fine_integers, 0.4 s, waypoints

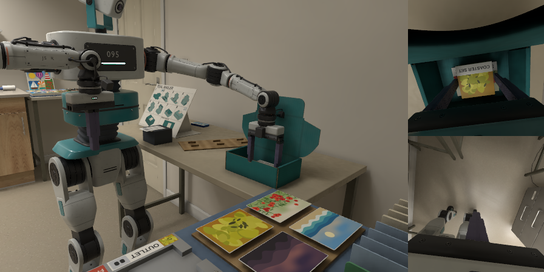R 309 -170 154, 0 0 -100, 0 -100 0, 0. L 600 355 31, 0 0 -100, 100 -6 0, 109. Base. Camera 1130 -545 415, -66 70 -26, 72 69 2
30937,-16979,15398,31389,32,11,0,59981,35459,3115,-22856,-21534,-3,10868,0,0,0

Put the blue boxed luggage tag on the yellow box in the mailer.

30959,-16963,15397,31387,34,-1,3,59989,35440,3794,-22868,-21535,-18,11477,4,5,0
